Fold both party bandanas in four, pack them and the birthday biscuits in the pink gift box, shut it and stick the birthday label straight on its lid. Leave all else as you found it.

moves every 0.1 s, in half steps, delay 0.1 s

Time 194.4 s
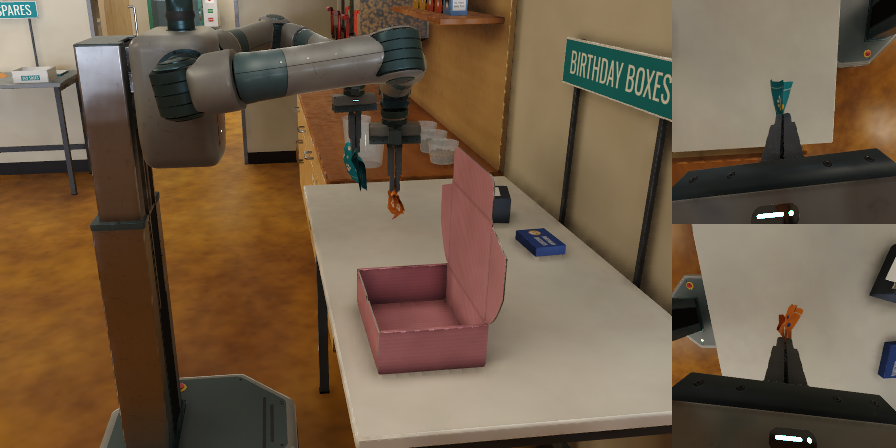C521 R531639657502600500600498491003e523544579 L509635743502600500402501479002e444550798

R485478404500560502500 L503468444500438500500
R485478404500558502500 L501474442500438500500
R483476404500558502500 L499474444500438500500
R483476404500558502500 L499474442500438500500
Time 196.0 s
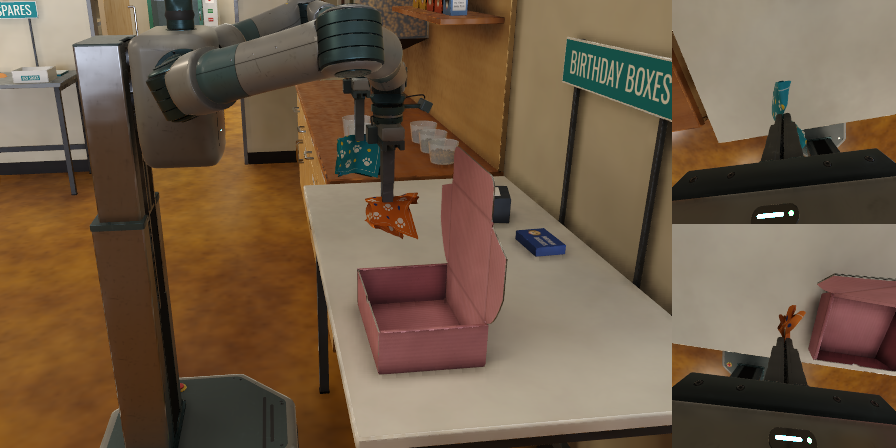C521 R521624594500600500511500401003e499531516 L511617706500600500508500400002e471534780

hold
L498500502
R496498500
hold
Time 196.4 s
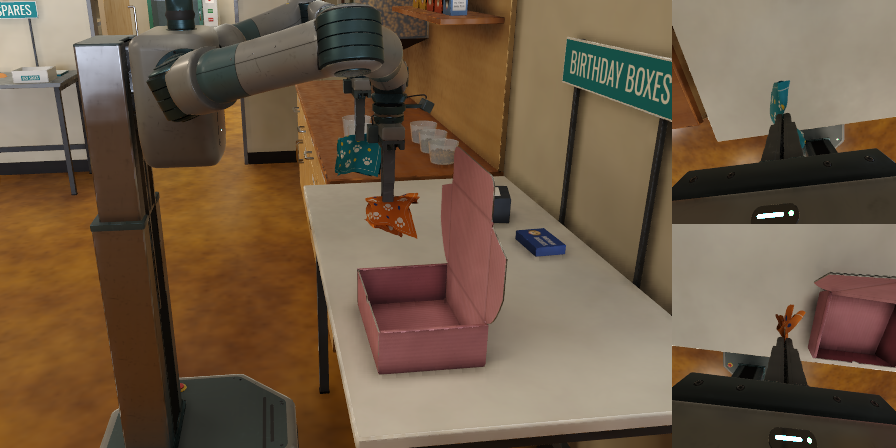C521 R522624594500600499509500400003e499531516 L511617706500600500509500400002e472534779

hold
L496498498
hold
hold
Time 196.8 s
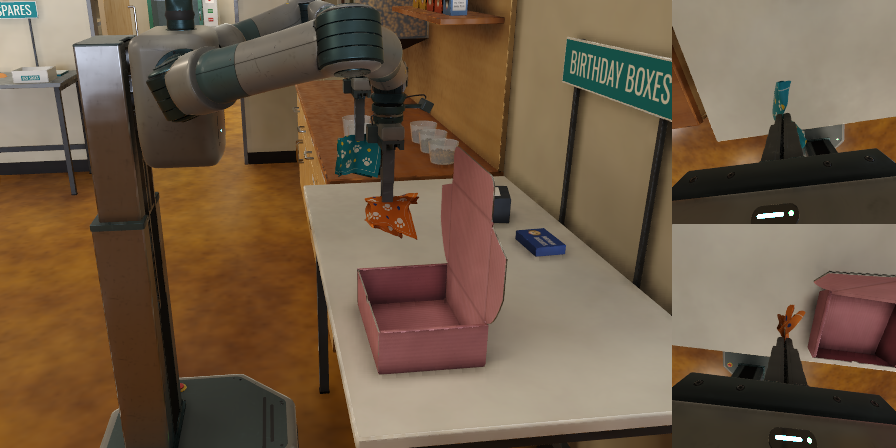C521 R521624593500600500509500400003e499531516 L511617705500600500509500400002e472534779

hold
hold
hold
hold
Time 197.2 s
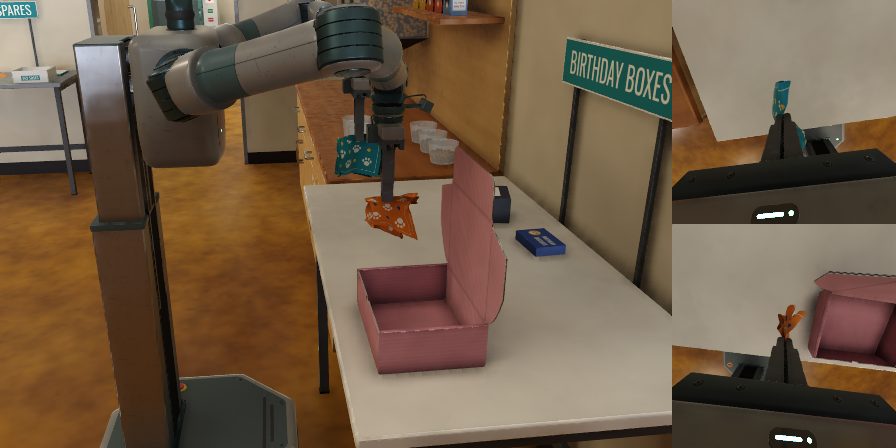C521 R522624593500600500509500400003e499531516 L511617705500600500509500400002e472534779

hold
hold
hold
hold
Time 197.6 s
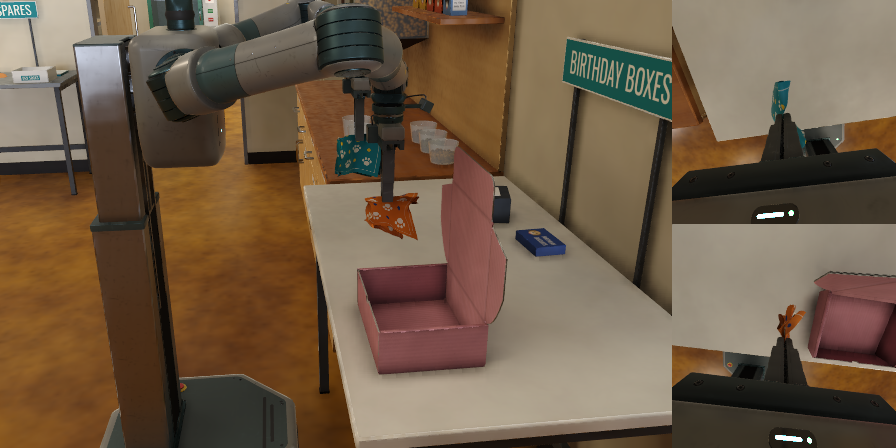C521 R522624593500600500509500400003e499531516 L511617705500600500509500400002e472534779

B498495500
B495487500
B492478500
B489470500
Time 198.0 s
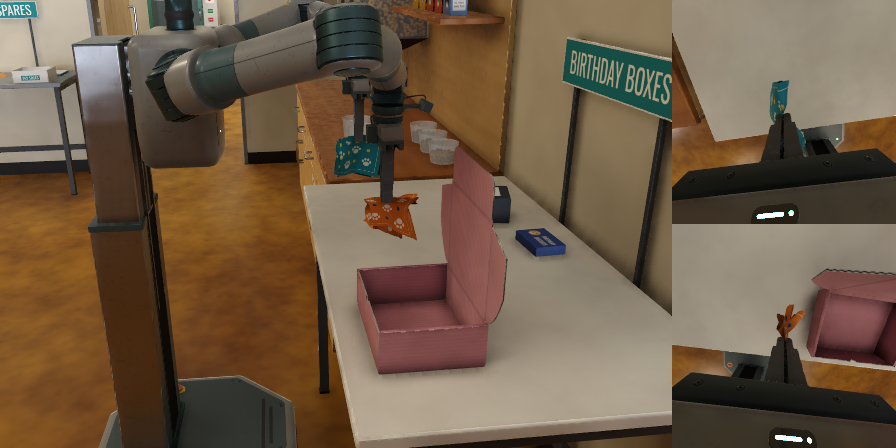C521 R521624591499600499510499400003e498531514 L510618703500600500509500400002e471534777

R496500490 B485462501
B482455501
B480449501
B479444501
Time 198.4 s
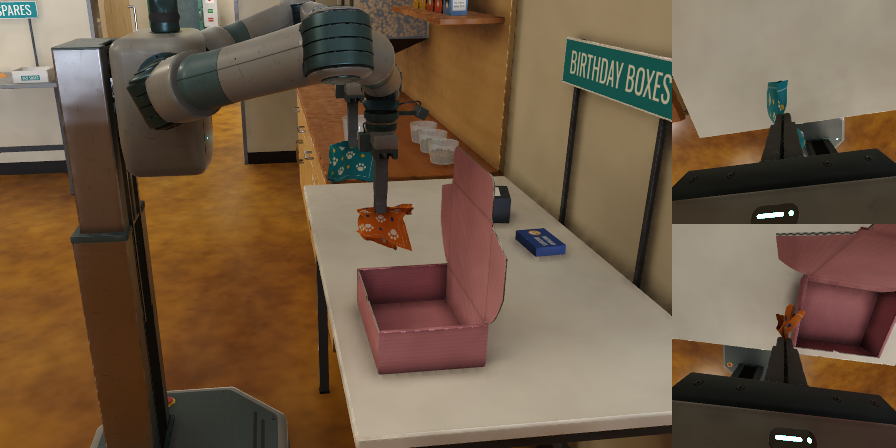C521 R516624573500600499510499400003e494531498 L505617685500600500509500400002e467534762

B477439501
B475436501
B474434501
B474432501
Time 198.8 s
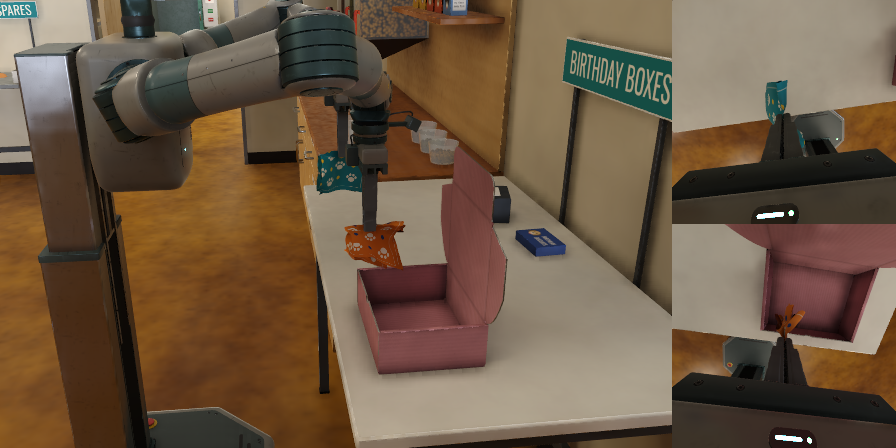C521 R509624547500600499510499400003e487531473 L497617659500600500510500400002e459534736

B474432501
B474433501
B475436501
B476439500
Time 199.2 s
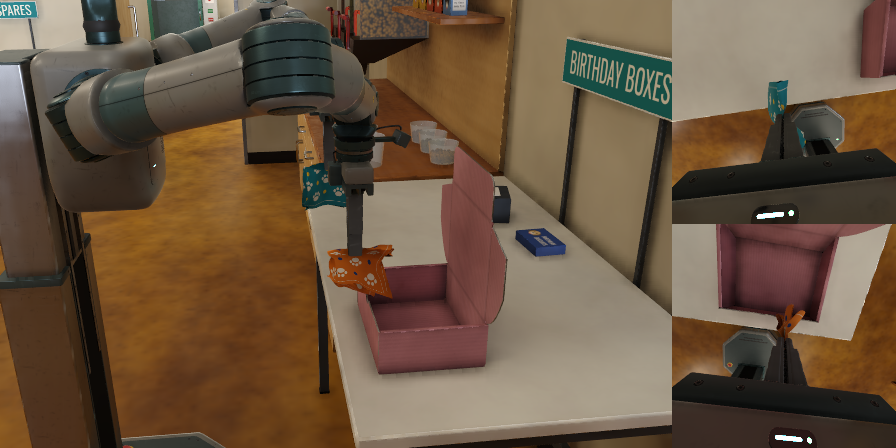C521 R501624518500600500510500401003e479531444 L489617630500600500510500401002e450534708

B478443500
B480448501
B483455501
B486462501
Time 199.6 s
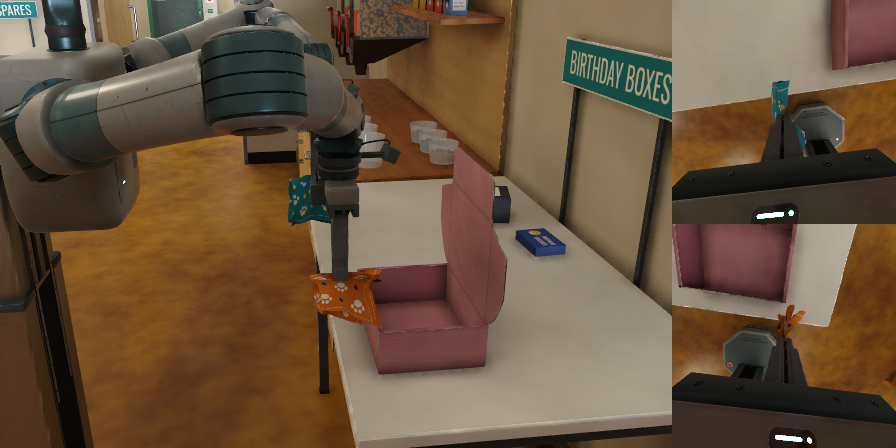C521 R494624494500600500510500401003e473531419 L482617606500600501510501401002e443534683

B488470500
B491478500
B495487500
B498494500
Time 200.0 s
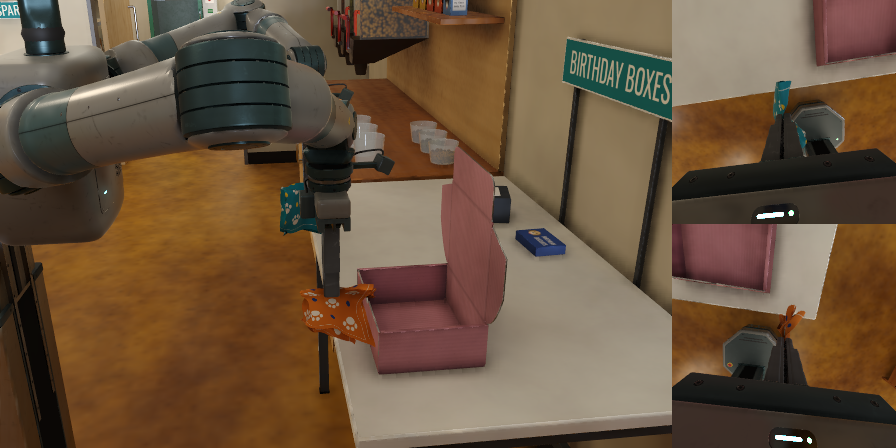C521 R491624482500600500510500401003e469531406 L479617594500600501510501401002e439534669

hold
hold
hold
hold
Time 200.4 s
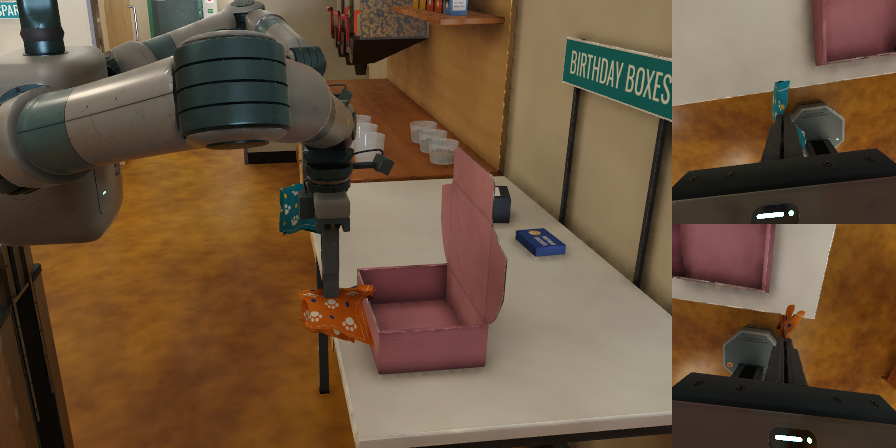C521 R491624482500600499511500401003e469531404 L479618594500600500510500401002e439534667

hold
hold
hold
hold
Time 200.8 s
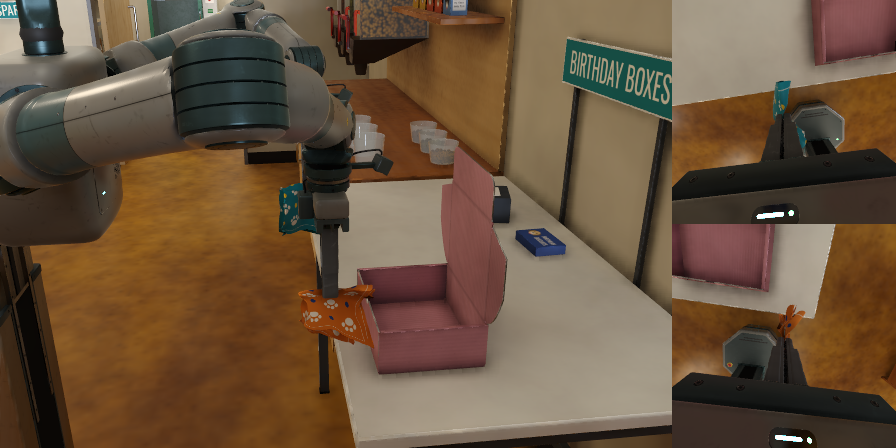C521 R491624482500600500510500401003e469531404 L479617594500600500510500401002e439534667

hold
hold
hold
hold
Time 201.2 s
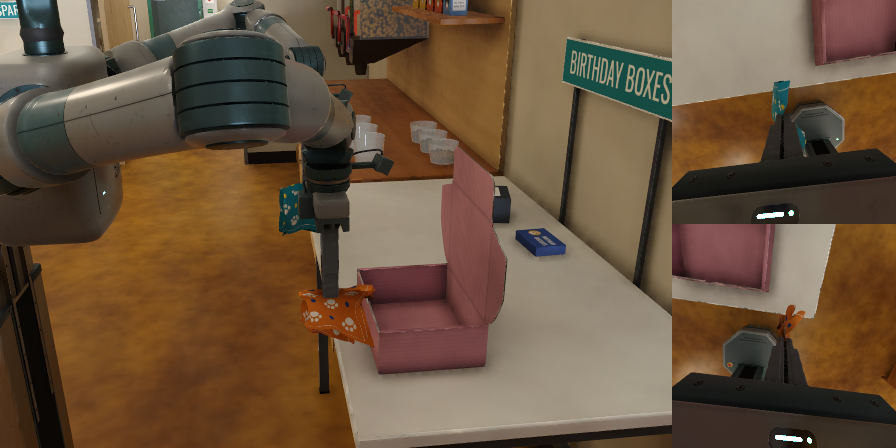C521 R491624482500600500510500401003e469531404 L479617594500600500510500401002e439534667

hold
hold
hold
hold
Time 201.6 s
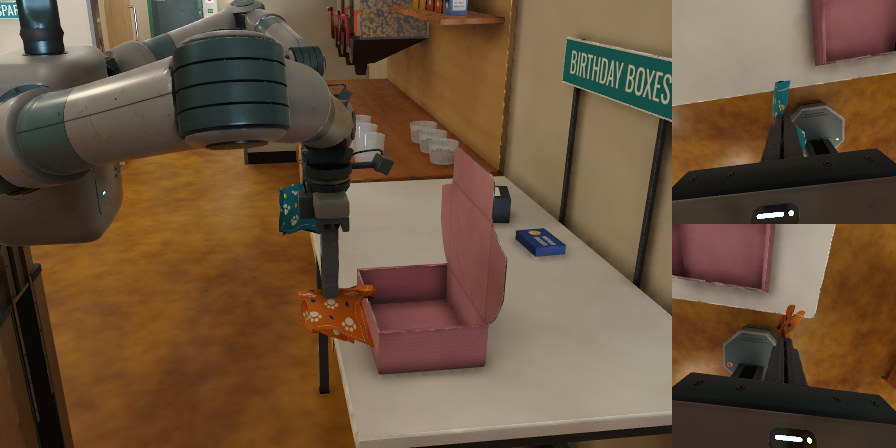C521 R491624482500600500510500401003e469531404 L479617594500600500510500401002e439534667

hold
R534498527
R573500555
R603500576
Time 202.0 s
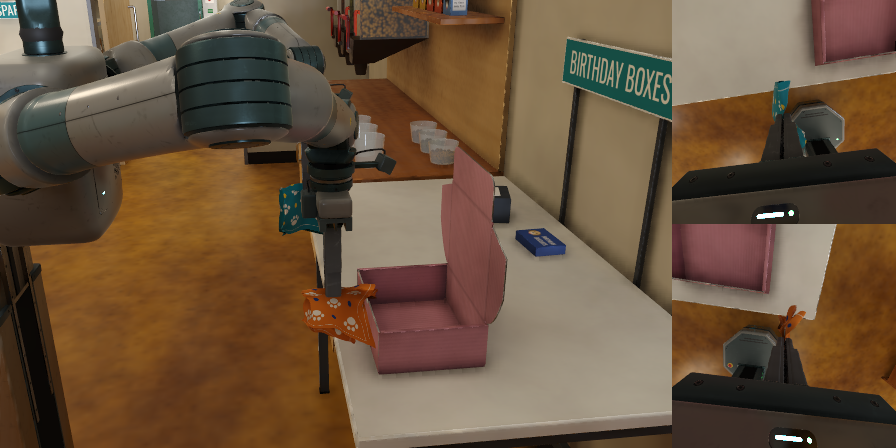C521 R494624484500600500510500401003e469531405 L478617594500600500510500401002e439534667

R609502582e559508599
R609500582e556508603
R607500580e552514603
R609500578e548522603
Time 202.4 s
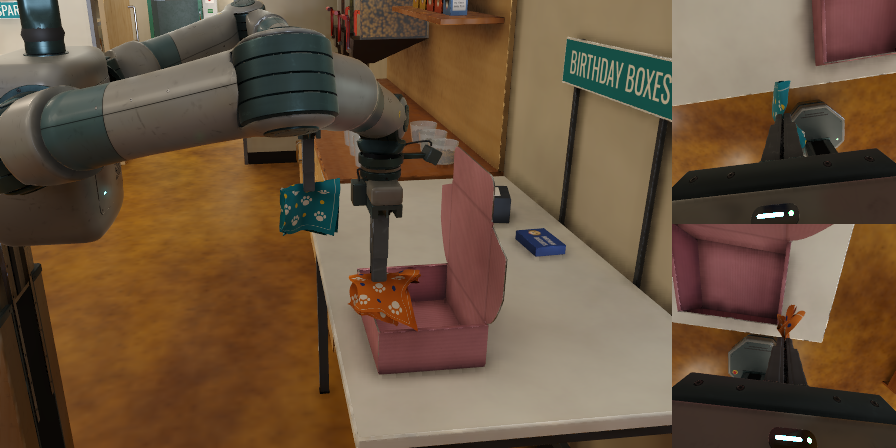C521 R513625498499600499510499401003e480532422 L479617594500600500510500401002e439534667

R605508576e544530605
R595530569e540542601
R575558557e533554588
R547582537e525562562
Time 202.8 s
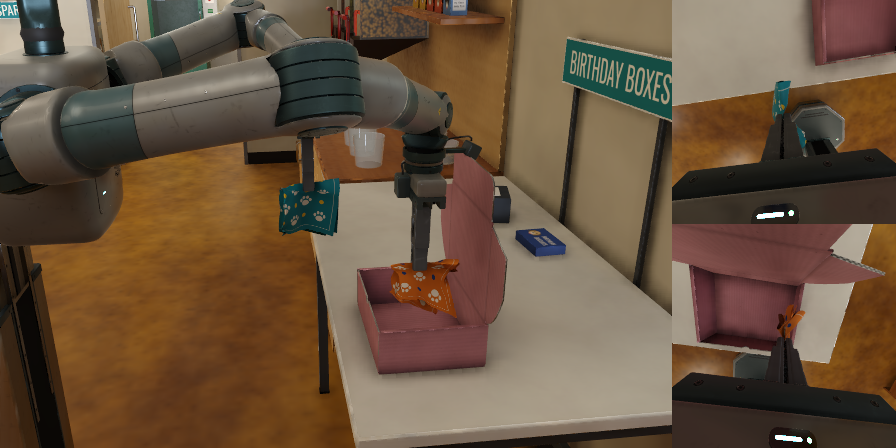C521 R531628511498600499510499401003e488536440 L479617594500600500510500401002e439534667

R522596520e517566536
R506604508e512568524
R500602508e510566524
R494582528e511554540
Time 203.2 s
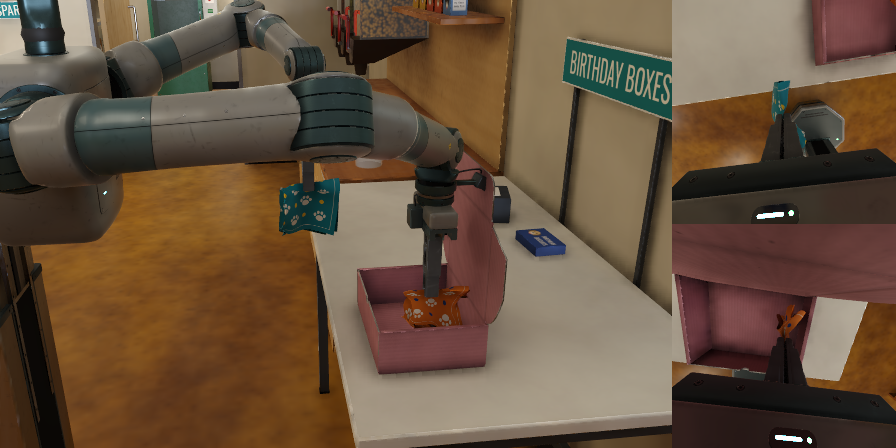C521 R535644515499600499510500401003e491547448 L479617594500600500510500401002e439534667

R493558550
R491538566
R489530570
R489532570
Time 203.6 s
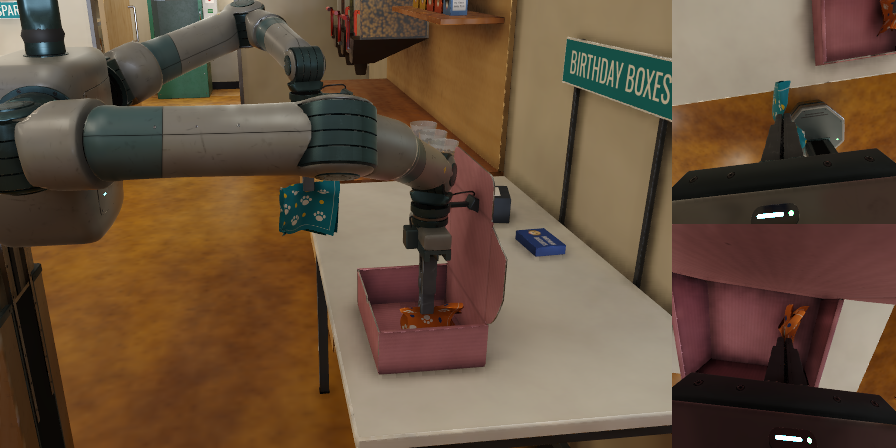C521 R534655524499600499511499401003e493555456 L479617594500600500510500401002e439534667

R491538566502500498500
R491544560e501538564
R493548556e499538566
R493550552
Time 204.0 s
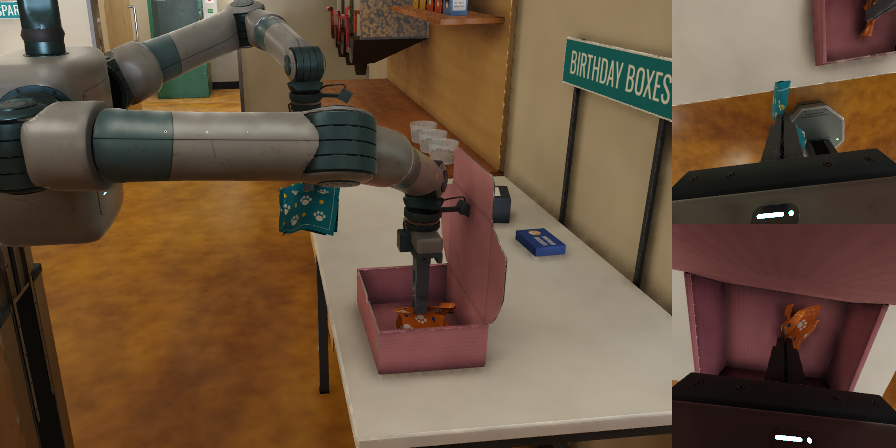C521 R533662536500600500511500401003e494561467 L479617594500600500510500401002e439534667

R493550546500500498510
R494534530
R496514514500500500511
R496496508
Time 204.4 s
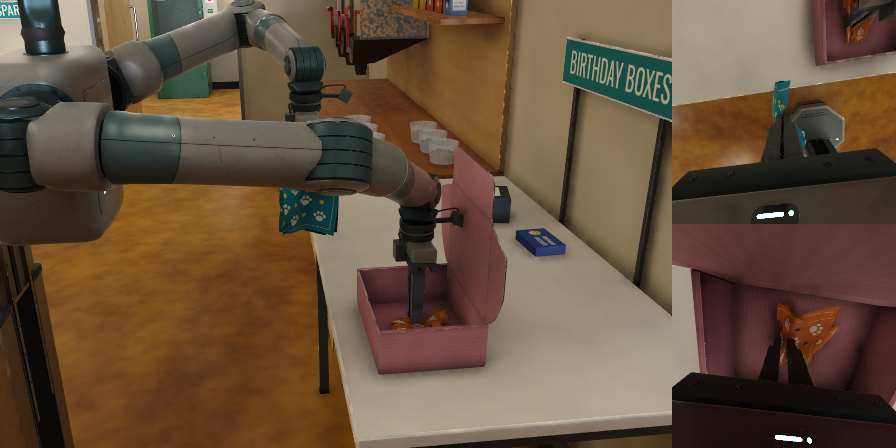C521 R532670544500600499511499401024e493567476 L479617594500600500510500401002e439534667

R496488510
hold
hold
R498496500
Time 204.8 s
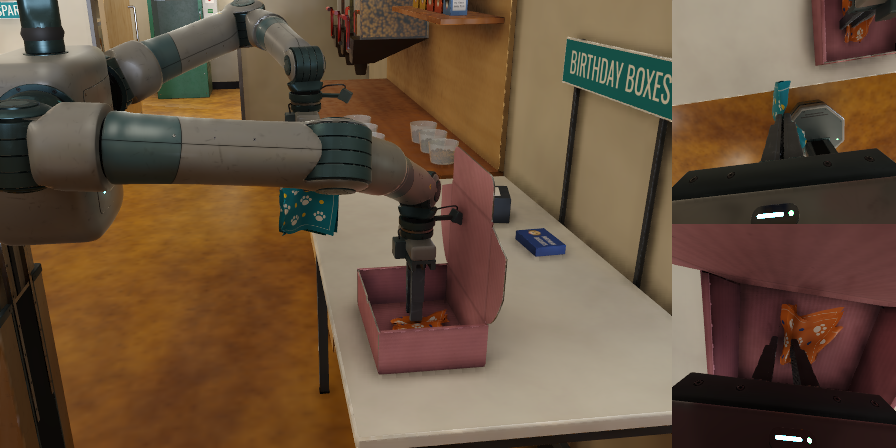C521 R532669545500600500511500401024e493567478 L479617594500600500510500401002e439534667

hold
hold
hold
hold
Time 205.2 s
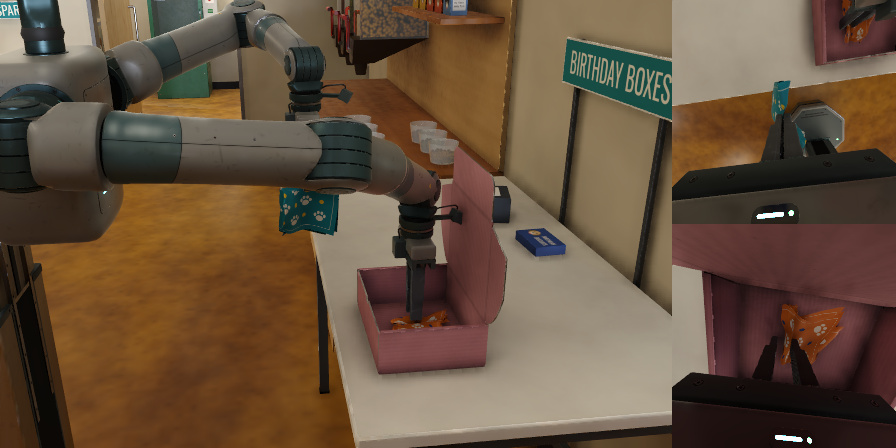C521 R532669545500600500511500401024e493567478 L479617594500600500510500401002e439534667

hold
hold
hold
hold
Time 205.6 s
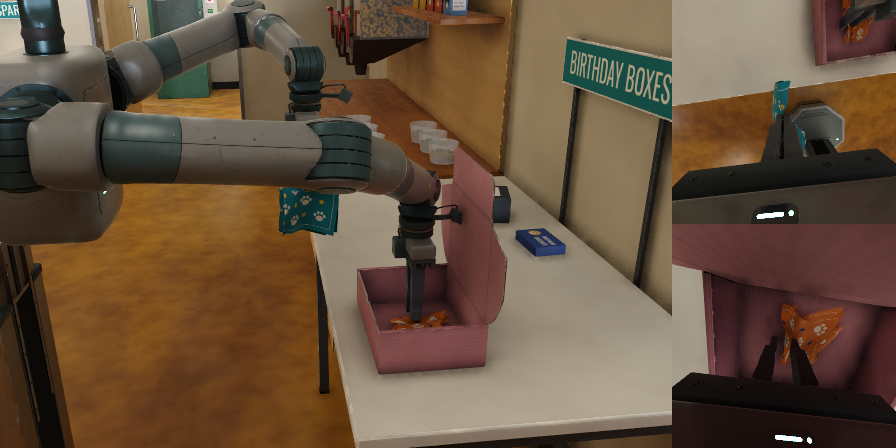C521 R532669545500600500511500401024e493567478 L479617594500600500510500401002e439534667

hold
R496454498500500498505
R494410496500500498510
R492374492e504420474
R482374482500500500503e502418468
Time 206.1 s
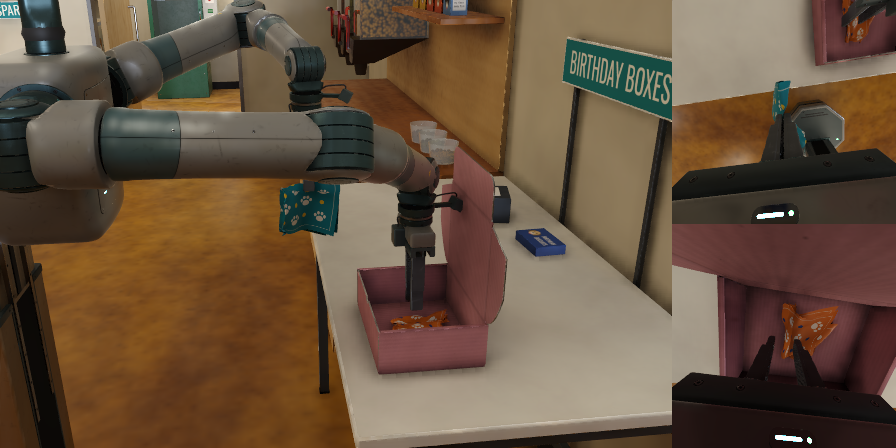C521 R532660545501600499511499401034e493563476 L479617594500600500510500401002e439534667

R467390460e499424446
R453414435500500502500e495430420
R439440411
R433460399
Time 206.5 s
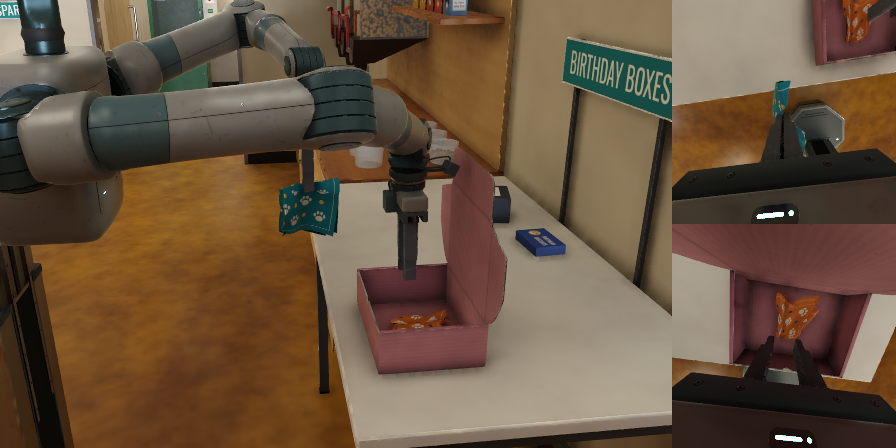C521 R526642538501600500511500401037e493548467 L479617594500600500510500401002e439534667

R426474393
R426478393500500502503 L504498494
R426478391e470470388 L534498474
R426478391500500502503e466472394 L569500447
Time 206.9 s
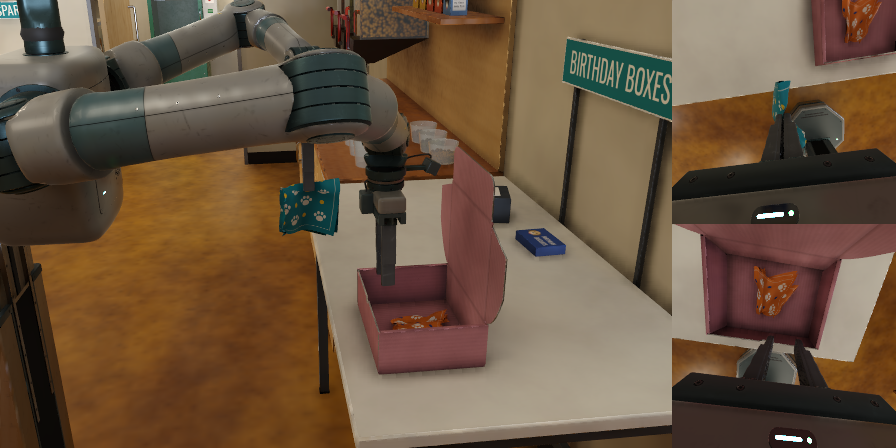C521 R514637520501600500511500401040e490540447 L479617594500600500510500401002e439534667

R426480391e460474393 L597500427
R426480389 L607502418
R426480391 L607500418
R426478391 L605500420
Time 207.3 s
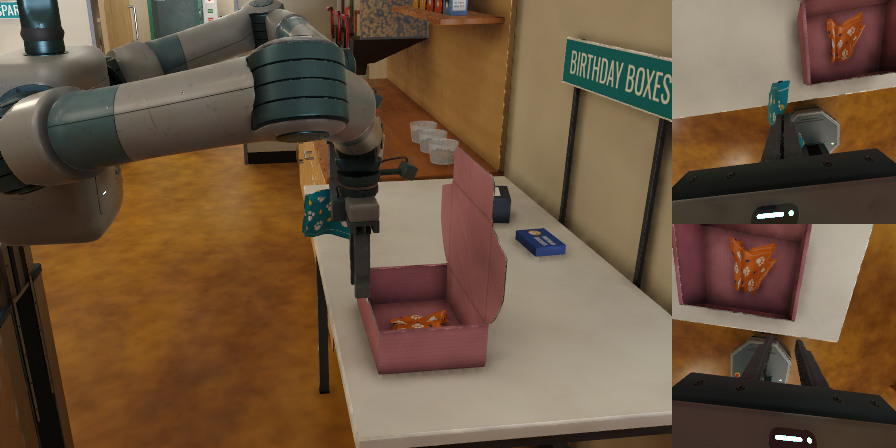C521 R502633502501600500511500401041e483535427 L496618582499600500510501401002e451533655

R424478393 L603500422
R426478393498500502503e430492395 L605500422e567512399
R426478395e424494397 L605502422e562514393
R431480401e423500403 L603508424e558520391
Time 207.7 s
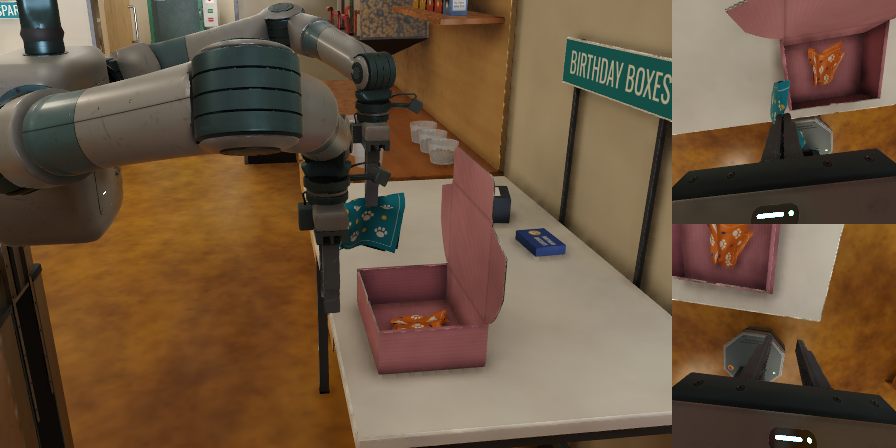C521 R489630483501600500511500401044e472533407 L514618568499600500510500401002e464535638

R449486431e443504433 L589532435e553534401
L571556447
R492496492 L544582469
L524596486
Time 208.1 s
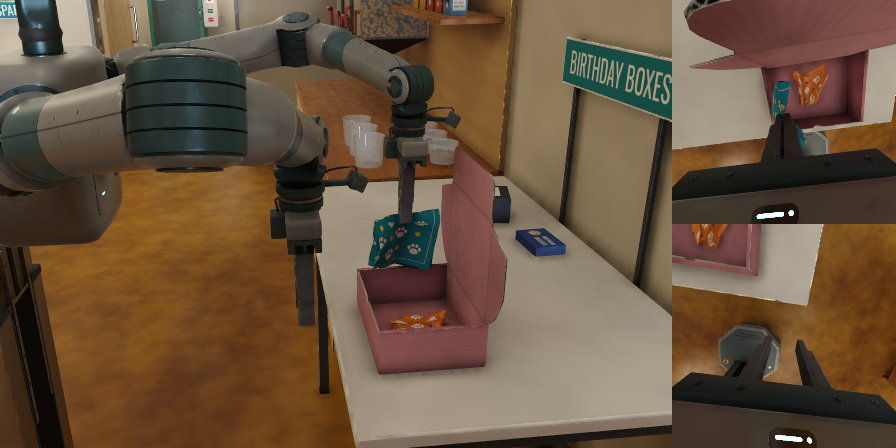C521 R481628471500600500511500401044e461533394 L530626556499600501510501401002e475542619

L506598490
R496498502500500500500 L502590480
R496498500 L499566460e515542456
L503546442
